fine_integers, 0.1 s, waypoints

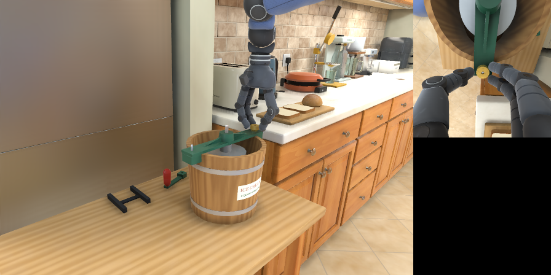R 473 -851 245, -1 1 -100, 90 -43 -1, 28, tips 0 -28 177, 15 22 178, -15 23 178. Base. Camera 290 39 513, 34 -88 -34, -93 -37 2
47350,-85147,24536,-26499,-16694,28,2788,0,-2758,17657,1517,2245,17807,-1517,2315,17792,0,0,0

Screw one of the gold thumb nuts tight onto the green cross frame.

47317,-85221,24526,-24189,-19899,62,3049,0,-2664,17653,1517,2659,17813,-1517,2445,17793,-5,4,-6
